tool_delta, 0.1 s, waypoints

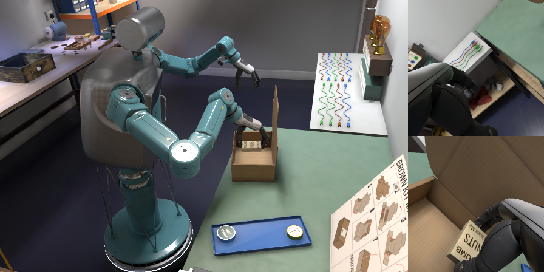R 123 711 1072, 0 100 0, 100 0 -9, 65, tips 15 8 125, 21 87 126, 4 88 125. L 155 679 1531, 0 100 0, -95 0 30, 66, tips 15 -6 124, 21 -87 125, 4 -87 125. Base. Camera 1582, -4 52 85, 100 8 0

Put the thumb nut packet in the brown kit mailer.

R518503500500500503486t501516499i500489500m500493499 L500500500500500500499t500500500i500500500m500500500 B500500500
